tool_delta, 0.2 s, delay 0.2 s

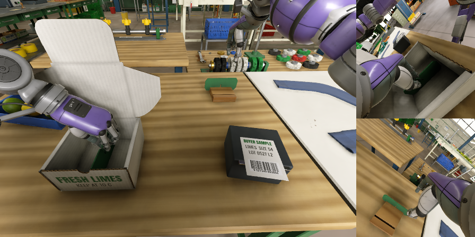R 201 202 592, 0 100 0, -12 -1 99, 37, tips 15 11 124, 15 82 125, 6 43 74, -10 40 66. L -183 310 255, 5 99 15, -99 3 14, 0, tips 15 -37 125, 21 -52 126, 4 -51 126, -13 -48 122. Base. Head -12 41. Camera 358, 0 66 76, 100 0 0

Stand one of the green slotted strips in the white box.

R500500500t500500500m500500500r500500501 L500498501500500500500t500495498i500505498m500502499r501500500 E501500
